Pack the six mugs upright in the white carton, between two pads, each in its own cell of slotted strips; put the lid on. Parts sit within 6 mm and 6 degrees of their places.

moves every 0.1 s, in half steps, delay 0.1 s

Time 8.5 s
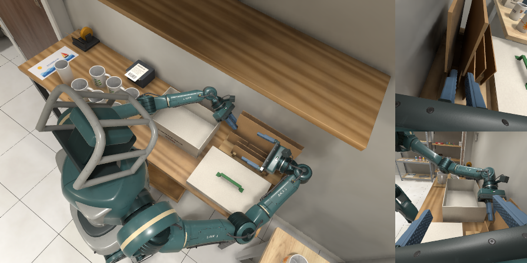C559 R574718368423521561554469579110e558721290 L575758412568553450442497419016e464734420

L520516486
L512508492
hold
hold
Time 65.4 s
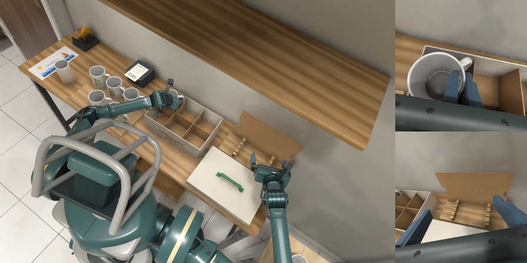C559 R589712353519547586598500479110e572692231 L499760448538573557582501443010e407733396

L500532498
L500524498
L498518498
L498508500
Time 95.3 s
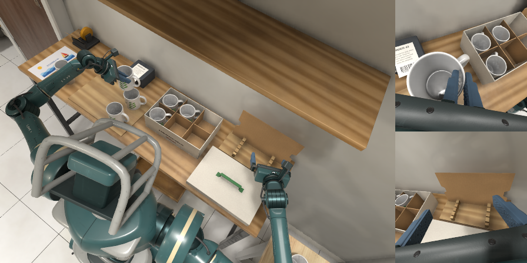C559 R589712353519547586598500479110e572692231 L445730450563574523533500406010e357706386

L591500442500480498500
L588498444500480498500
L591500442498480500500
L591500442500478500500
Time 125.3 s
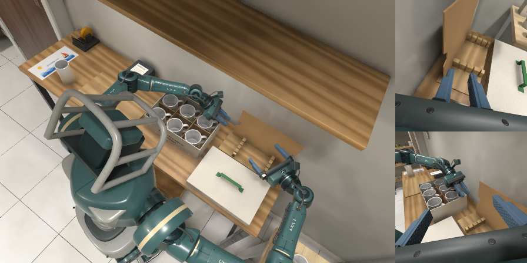C559 R583712359455526585585483550110e566702248 L562751415577554466460498408026e444715437

R485504531508464494500
R485506529508464494500
R486506528508464494500
R488506528507466495500
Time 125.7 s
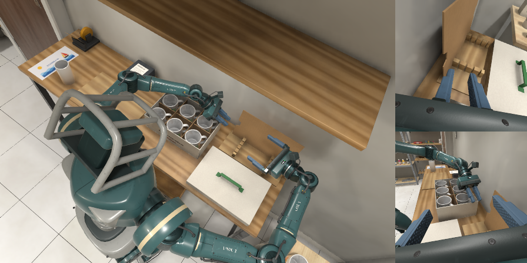C559 R580713366432524569564474572110e572704269 L562751415577554466460498408026e444715437

R488506526505468495500
R491504521503476495500
R493502513503484497500
hold
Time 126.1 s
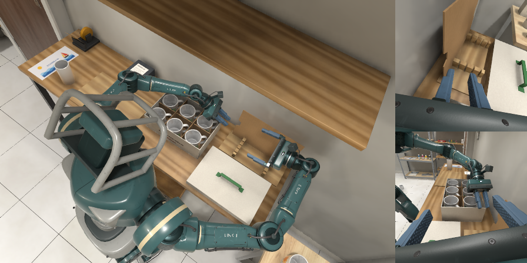C559 R578714370421524557550470582110e573704281 L562751415577554466460498408026e444715437

hold
hold
L514504503502506498518
L529510507504512499500
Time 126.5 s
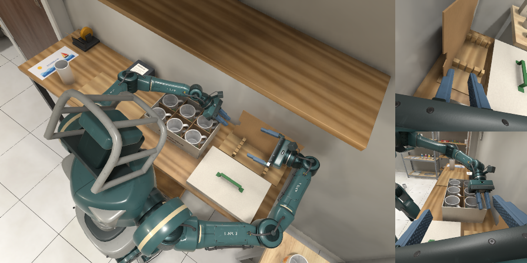C559 R578714371420524555548470582110e573704283 L562751415577554466460499408026e444715437

L543514510507518497500
L551516511509522498500
L550522505509518498500
L546524496507514497500
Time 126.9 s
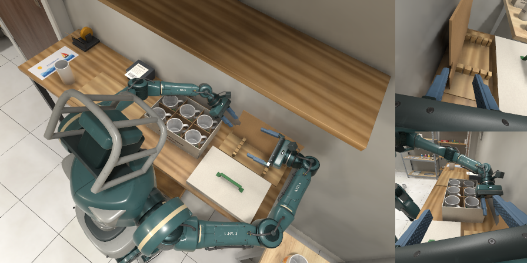C559 R578714371420524555548470582110e573704283 L571754417572555458447504415044e455719431

L540526486
L535526481
L529522482
L523518487
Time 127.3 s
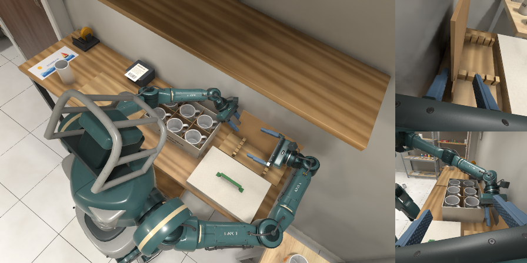C559 R578714371420524555548470582110e573704283 L580759413570555455443506418044e467721421

L514510493
hold
hold
L500500502500500500460
L500500500500500500460
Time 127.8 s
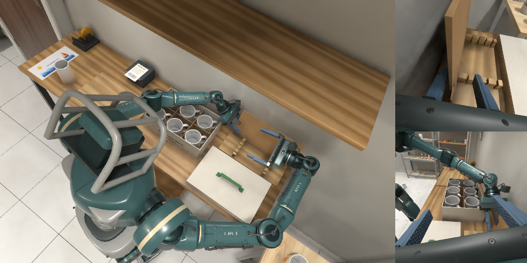C559 R578714371420524555548470582110e573704283 L582761412571555456444506418044e471721418

L500500498500500500460
L500500500500500500467
hold
L500500500
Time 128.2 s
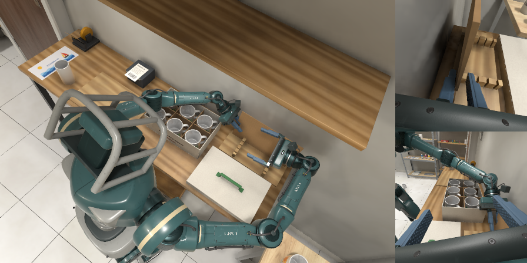C559 R578714371420524555548470582110e573704283 L582761412571555456444506418015e471721418

hold
hold
hold
hold
L498478498
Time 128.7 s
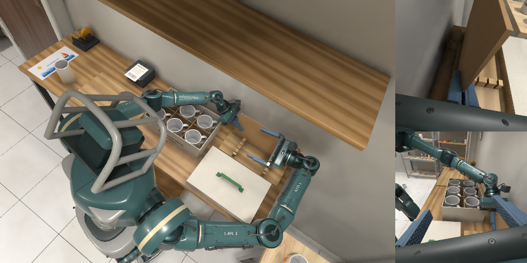C559 R578714371420524555548470582110e573704283 L582761412571555455443506418002e471721418

L499450496
L499420496
L495404495
L486396499
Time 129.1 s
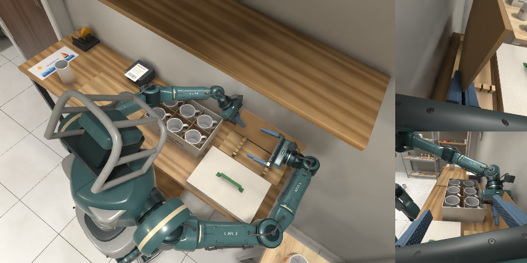C559 R578714371420524555548470582110e573704283 L582749411571555456444506418002e469717421

L474402508498500500500
L447424527
L423452542
L409470549495500503500e415486551
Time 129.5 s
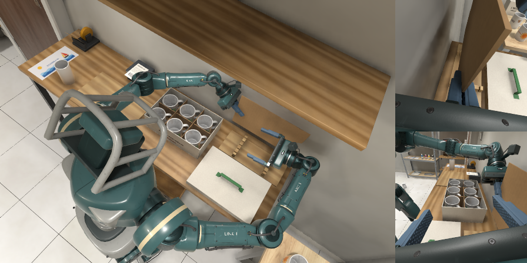C559 R578714371420524555548470582110e573704283 L571729416571555456444506417002e457707433

L406476546492500506500
L408480537484500515500
L412484525475498521500
L421484515472496524500
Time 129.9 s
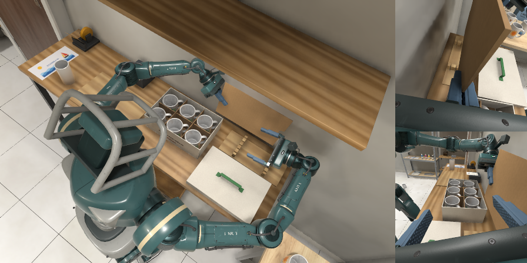C559 R578714371420524555548470582110e573704283 L551725424566557451445491417002e441705440

L430486509472496526500
L435486506472498526500
L435486506470498526500
L435486506472496526500
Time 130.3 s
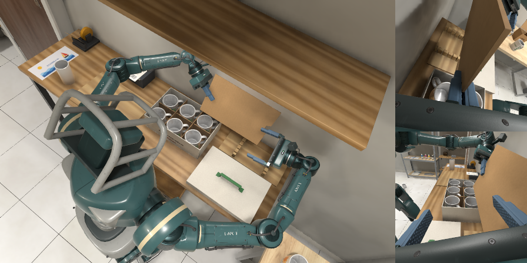C559 R578714371420524555548470582110e573704283 L538722426557558441451467420002e434703442

L435486508472496526500
L435488508472496526500
L435490508472496526500
L432494509472496526500
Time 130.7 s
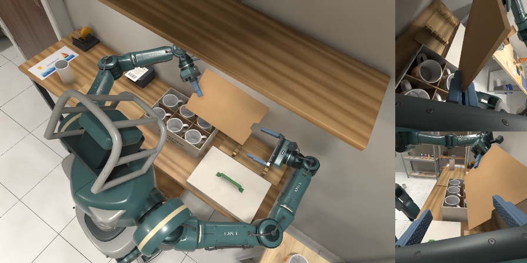C559 R578714371420524555548470582110e573704283 L522719428547554430465439429002e425702443

L434498512472496524500
L433504516472494524500
L432510518472494526500
L430518521472494526500
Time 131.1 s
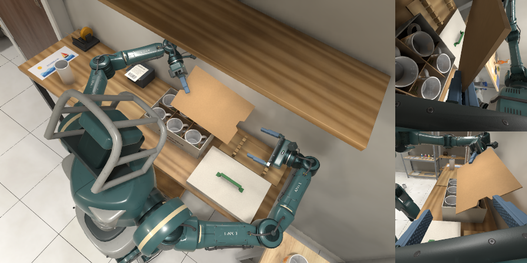C559 R578714371420524555548470582110e573704283 L507719431540546421481420443002e416703443

L429522523472494524500
L429528525472492526500e458506495
L431532525474492525500e464504496
L433532526474492525500
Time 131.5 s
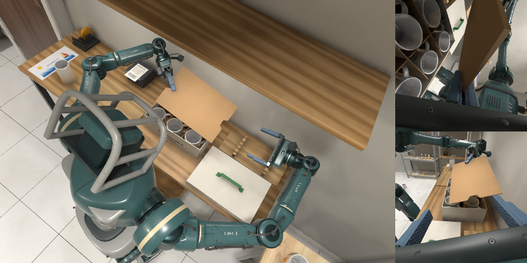C559 R578714371420524555548470582110e573704283 L491725437537536415501408461002e407705442

L437530525476494523500
L452522520482496516500
L469514511489498512500
L485508505494498507500
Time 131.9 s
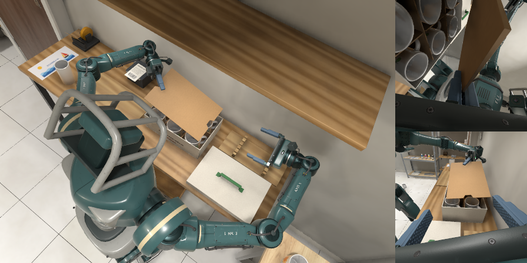C559 R578714371420524555548470582110e573704283 L481730441536529411514404474002e403707442

hold
hold
hold
L507512495498500500500
L513526489496500499500
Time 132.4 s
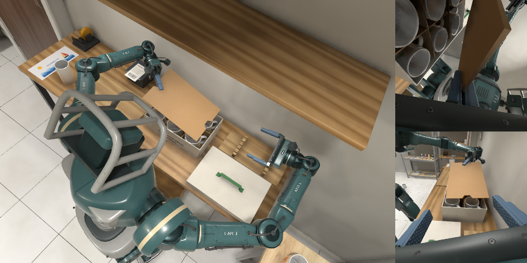C559 R578714371420524555548470582110e573704283 L480730441536529411516404476002e402707441

L513534487494502499500
L513534487494502499500
L508534492
L503532497498500500500
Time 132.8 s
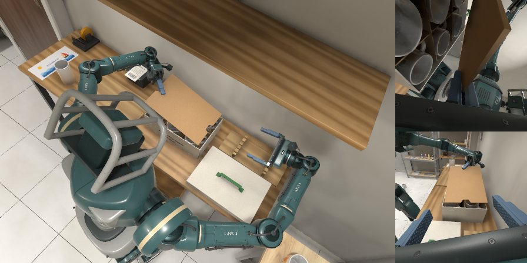C559 R578714371420524555548470582110e573704283 L483738439535525410516403480002e406711441

L500526500495500503500
L500520498491500504500
L503512497493500505500
L505508495495498503500
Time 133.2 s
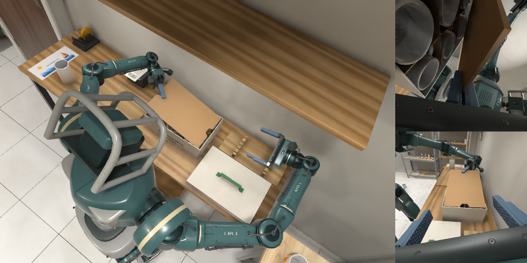C559 R578714371420524555548470582110e573704283 L483743438535522409517403483002e407713441

L508504494497498503500
L510502494
hold
hold
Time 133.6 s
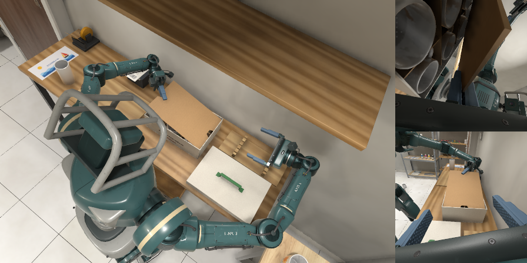C559 R578714371420524555548470582110e573704283 L485744437535520409519403486002e408714441

hold
L502500498500500500520
hold
hold
hold
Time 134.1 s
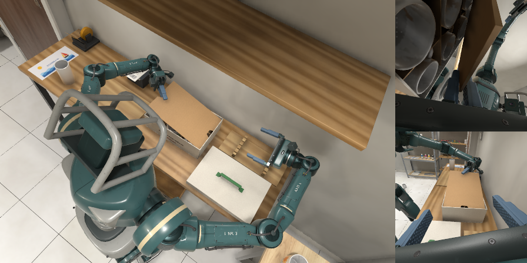C559 R578714371420524555548470582110e573704283 L485744437536520409519403486013e408714441

hold
hold
L502500502502498500500
L501504504505492503500
L499506506510484508500
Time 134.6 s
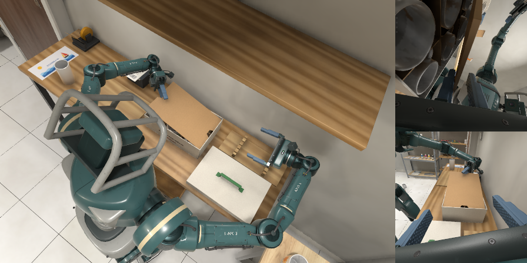C559 R578714371420524555548470582110e573704283 L485744437537521409520403485022e407714441

L496510509516478512500
L495512511519476515500
L498516510519476515500
L498520508521476515500
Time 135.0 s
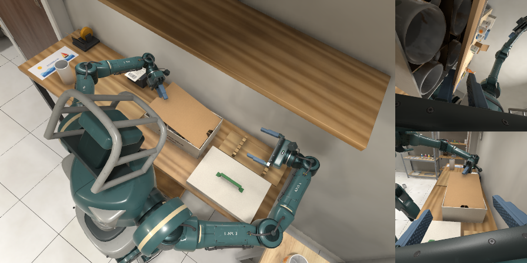C559 R578714371420524555548470582110e573704283 L485746439546534418530407479022e399711440

L498522508523478515500
L498522508525480516500
L497524505527482516500
L497524505527484516500
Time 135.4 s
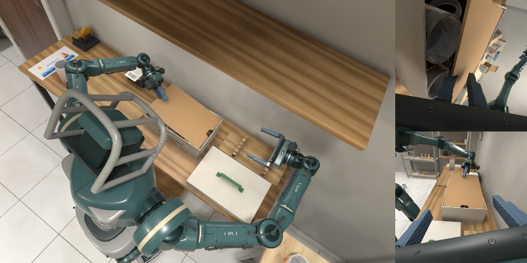C559 R578714371420524555548470582110e573704283 L484751441554555436547418468022e390706438

L497520503527486518500
L497518503526488520500
L497518503526488520500
L497514503526490520500
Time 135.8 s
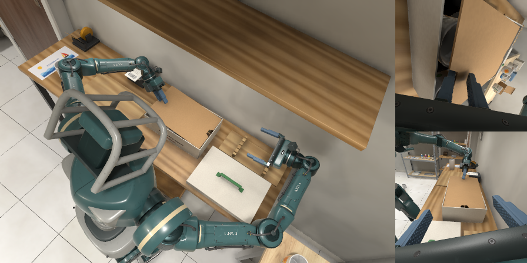C559 R578714371420524555548470582110e573704283 L484755441551572453560431460022e387704437

L499510504526494520500e507482506
L497506503521496517500e509488504
L497500503514496511500
L495500503506498508500
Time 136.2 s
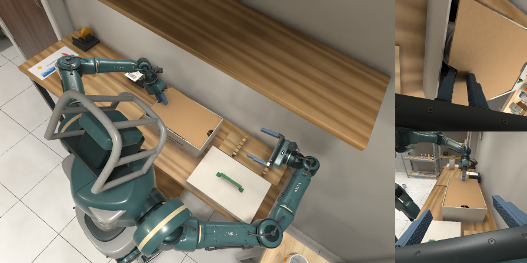C559 R578714371420524555548470582110e573704283 L483758442542586471571449452022e388701437

hold
hold
hold
R501516488495502497460 L500476498
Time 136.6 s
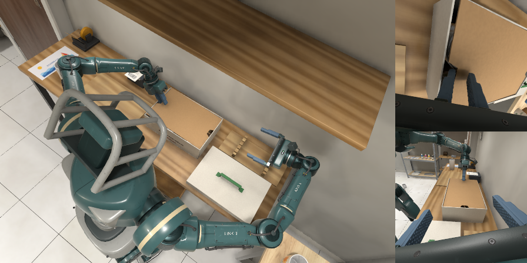C559 R578714371420524555548470582110e573704283 L482758443539588474573453451022e388701437

R501536476489502495460 L500454500500502498500
R501556459481504492460 L495442505506506493500
R501572449476506488460 L488444510511510486500
R501580441474508488460 L483460513517512479500
